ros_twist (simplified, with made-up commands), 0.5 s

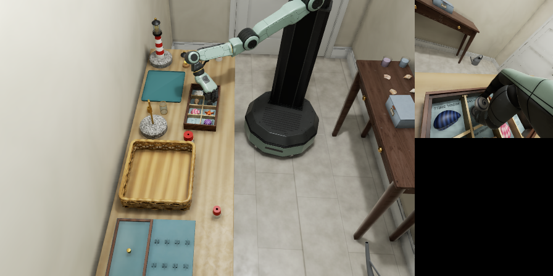R 599 -420 58, 1 3 -100, 52 85 3, 19, tips 20 30 148, 20 84 150, 8 52 82, -13 49 73. Base. Camera 1984 11 1522, -59 -19 -79, -31 95 0

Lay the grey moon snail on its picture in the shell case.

twist: {linear: {x: 0.000, y: -0.001, z: -0.041}, angular: {x: -0.02, y: 0.00, z: -0.02}}
gripper: {position: 0.004}
thumb: {thumb_x: 0.000, thumb_y: 0.000, thumb_z: 0.000}
index: {index_x: 0.000, index_y: 0.000, index_z: 0.000}
middle: {middle_x: 0.000, middle_y: 0.000, middle_z: 0.000}
ring: {ring_x: 0.000, ring_y: 0.000, ring_z: 0.000}
cmd_vel: {linear: {x: 0.000, y: 0.000}, angular: {z: 0.000}}
